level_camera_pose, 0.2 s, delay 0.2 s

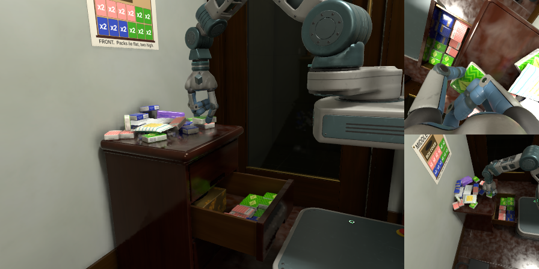R -5 161 957, 0 100 0, -66 0 75, 31, tips 0 -28 158, -23 0 97, 0 22 158, 15 0 129. Base. Camera 793, -1 23 97, 100 4 0
R499540489500600500434500575031t500500500i500500500m500500500r500500500 B500500500

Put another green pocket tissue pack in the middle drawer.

R513540489500600500417500556016t500502499i499500501m500497499r503500497
